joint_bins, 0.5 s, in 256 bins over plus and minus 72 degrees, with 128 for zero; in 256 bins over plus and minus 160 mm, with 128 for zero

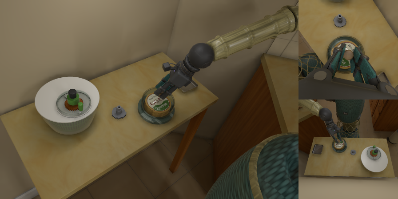R joints 133 36 59 129 98 47 40, 593 9 947, 29 33 -90, 75 -66 1, 25. Torso joints 486. Camera 75 480 1621, 53 -43 -73, -50 -86 14

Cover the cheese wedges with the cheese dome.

128 128 128 128 128 128 128 104 128
